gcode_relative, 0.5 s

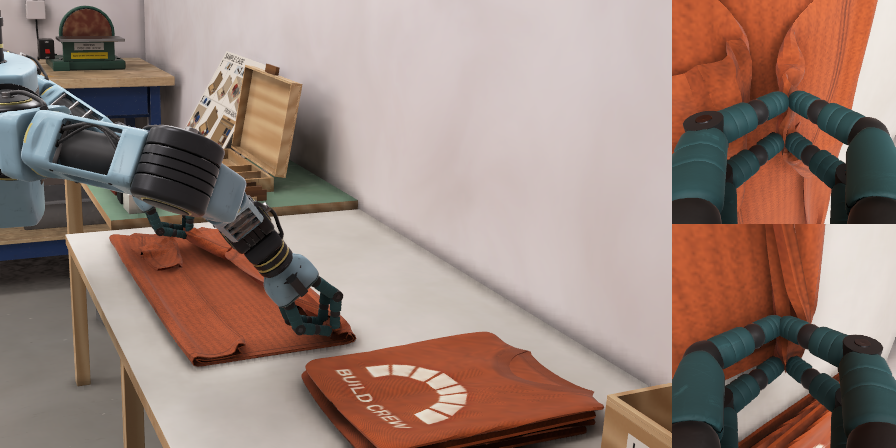R 526 -231 32, 61 0 -79, 79 0 61, 0, tips 19 -7 128, 19 3 126, -19 8 129, -19 -8 128. L 419 271 54, 58 0 -82, 82 0 58, 0, tips 19 10 129, 19 -4 127, -19 -7 128, -19 8 129. Base. Camera -11 -1505 599, 38 88 -28, 92 -39 3

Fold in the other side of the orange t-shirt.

T1 G91 G1 X-2.1 Y0.3 Z-2.4 A-0.1 B-1.1 C0.0 S0.0
T2 G91 G1 X-3.9 Y0.0 Z-5.9 A-0.3 B-1.4 C-0.5 S0.0
